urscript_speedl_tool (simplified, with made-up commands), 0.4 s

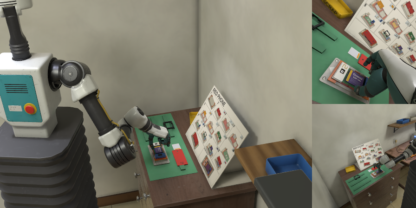R -41 1141 1544, 2 100 1, 98 -2 20, 39, tips 15 10 124, 15 84 126, 6 43 74, -10 40 66, -21 39 59. Base. Camera 1196, -3 51 86, 100 5 0

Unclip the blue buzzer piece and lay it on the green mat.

speedl(in_tool([-0.070, -0.026, 0.011, 0.00, 0.01, 0.00]), a=5)
rq_move(153)
set_thumb([0.000, 0.000, 0.000])
set_index([0.000, 0.000, 0.000])
set_middle([0.000, 0.000, 0.000])
set_ring([0.000, 0.000, 0.000])
set_little([0.000, 0.000, 0.000])
set_base([0.000, 0.000, 0.000])
